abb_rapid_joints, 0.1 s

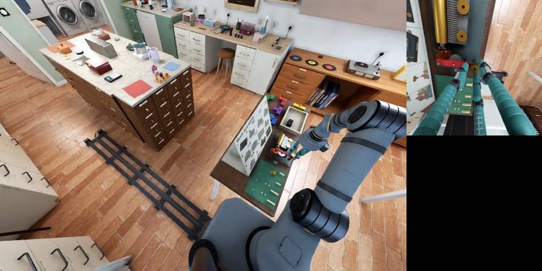R joints 12 -14 45 99 -12 41 121, 608 -29 88, 0 -1 -100, 77 -64 1, 30. Torso joints 858. Base. Camera -1 209 821, 47 32 -82, 57 -82 0
MoveAbsJ [12.5,-13.5,45.5,98.8,-11.5,41.3,120.8], vmax, fine, tool0;
g_MoveTo 30.0;
Set_torso [858.4];
Set_base [0.0,0.0,0.0];

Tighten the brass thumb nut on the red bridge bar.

MoveAbsJ [15.4,-17.4,46.2,97.2,-11.8,42.9,91.7], vmax, fine, tool0;
Set_base [-0.1,0.0,0.0];
